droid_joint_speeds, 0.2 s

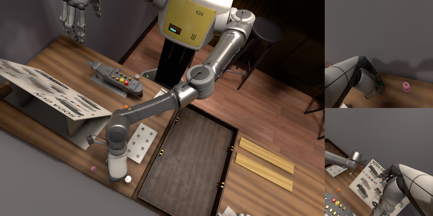R joints 90 81 -42 109 -91 98 -130, 514 -258 374, 0 0 -100, 100 0 0, 104, tips 9 -10 133, 25 112 135, 7 113 135, -11 113 131. L joints 90 8 -99 43 66 -64 108, 862 -40 23, 13 -17 -98, -79 -61 0, 4, tips 16 -36 134, 17 -66 135, 7 -47 79, -11 -44 71. Torso joints 654. Base. Camera 882 40 766, -46 1 -89, -34 92 19

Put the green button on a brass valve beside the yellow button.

[-0.06, 0.02, 0.00, 0.07, -0.02, -0.05, 0.04, 0.00, 0.000, 0.000, 0.000, 0.000, 0.000, 0.000, 0.000, 0.000, 0.000, 0.000, 0.000, 0.000, 0.18, 0.25, -0.10, 0.48, 0.09, 0.02, 0.08, 1.00, 0.015, -0.111, -0.057, 0.021, 0.101, -0.057, 0.000, -0.003, -0.019, 0.000, 0.001, -0.014, 0.031, 0.000, 0.000, 0.00]
